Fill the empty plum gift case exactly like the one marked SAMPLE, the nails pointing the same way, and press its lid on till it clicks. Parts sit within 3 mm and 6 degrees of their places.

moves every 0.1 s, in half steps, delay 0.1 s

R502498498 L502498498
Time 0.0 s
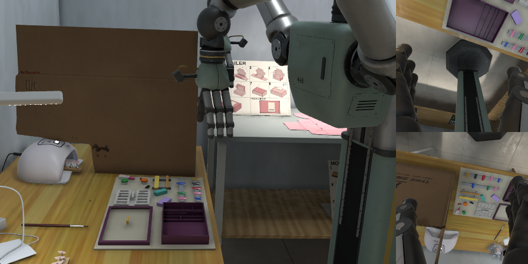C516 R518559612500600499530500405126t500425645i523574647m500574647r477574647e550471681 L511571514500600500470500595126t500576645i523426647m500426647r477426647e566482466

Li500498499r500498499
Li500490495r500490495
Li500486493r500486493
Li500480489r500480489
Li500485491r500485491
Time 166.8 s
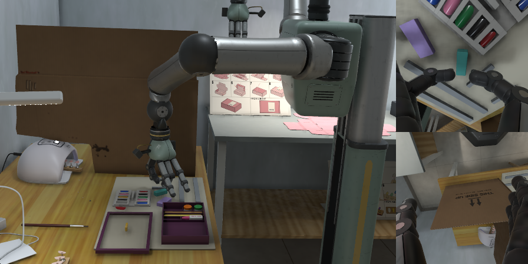C516 R537536667500600500498500400126t500425645i523574647m500574647r477574647e596468720 L477635574502600497437503577017t500518629i523405635m500484630r477398629e505531517

L505512497502498502500
L503518495502496502500i500496496
L501518496i500496496
L500516498500500500500
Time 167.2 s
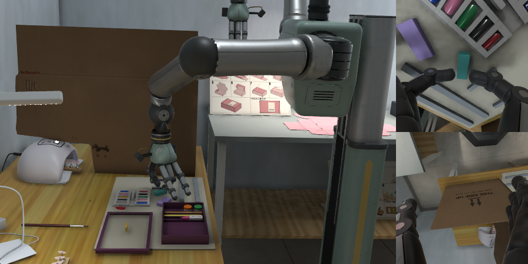C516 R537536667500600500498500400126t500425645i523574647m500574647r477574647e596468720 L477639574501600498435502576017t500518629i523401633m500484630r477398629e505533516

L502512500
L502506500
L502502498
hold
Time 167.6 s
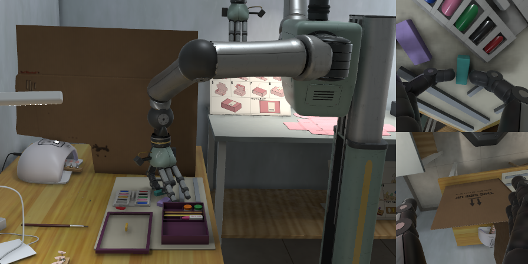C516 R537536667500600500498500400126t500425645i523574647m500574647r477574647e596468720 L477641574501600498436502577017t500518629i523401633m500484630r477398629e505534517

Lt500498500m500501500
Lt500495500m500505500
hold
Lt500496500m500505500
Lt500501499i500496497m500501499
Lt500500499i500498499m500503498r500504503
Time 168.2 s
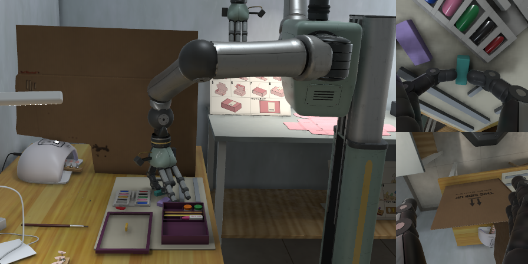C516 R537536667500600500498500400126t500425645i523574647m500574647r477574647e596468720 L477641574501600498436502577011t500515629i523401633m500486631r477398629e505534517

Li500501500r500506505
Lt500498499i500503503m500503499r500506505
Li500503502r500505504
Lr500505504
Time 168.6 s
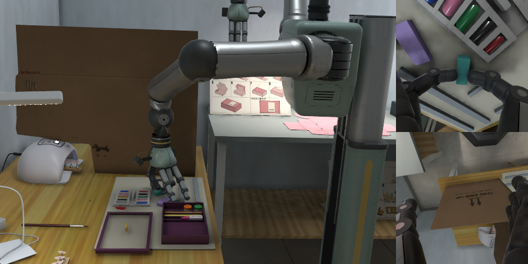C516 R537536667500600500498500400126t500425645i523574647m500574647r477574647e595468720 L477641574501600498436502577011t500516628i523403634m500487630r477403634e505534517

Li500501500r500505504
L502498500i500504503
L502492500i500505504r500503502
L502484498500498500500
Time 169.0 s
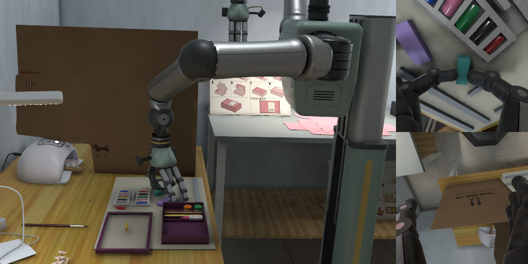C516 R537536667500600500498500400126t500425645i523574647m500574647r477574647e596468720 L477640574501600498436502577010t500515628i523406636m500487630r477408637e505534517

L504476491500486500500
L506472483500472500500
L509480471500456500500i500500499
L511488461500440500500
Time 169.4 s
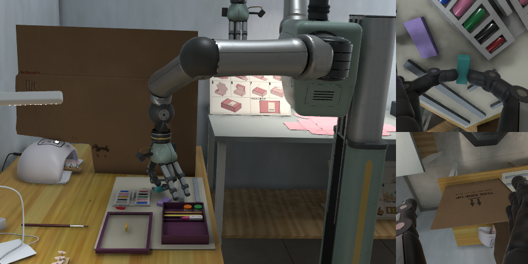C516 R537536667500600500498500400126t500425645i523574647m500574647r477574647e596468720 L478636571501600498425502566010t500515628i523409638m500488630r477409638e506532512

L510492455502430500500i500500499
Re494498499 L512492449502424500500e524504450
L513492450500424500500
L513492452500424498500
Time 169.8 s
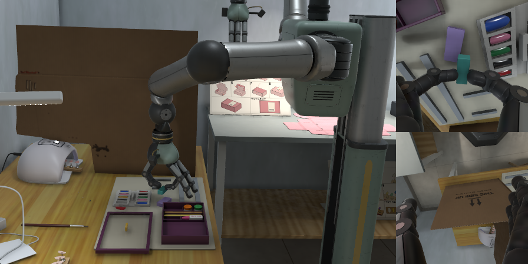C516 R537536667500600500498500400126t500425645i523574647m500574647r477574647e595468720 L480634561502600500402502519010t500515628i523409638m500488630r477409638e512533501

L513496452500422498500
L513498452500422500500
L513500452500424500500
L511500451500424500500
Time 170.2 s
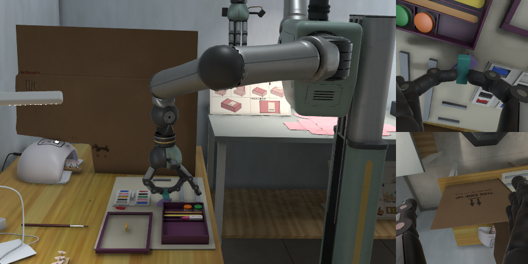C516 R537536667500600500498500400126t500425645i523574647m500574647r477574647e595468720 L483634551502600502408503461010t500515628i523409637m500488630r477409638e519536491

L511498451500424500500e531502462
L513498452500420500500e533500462
L513498452500420500500
L513500452500424500500
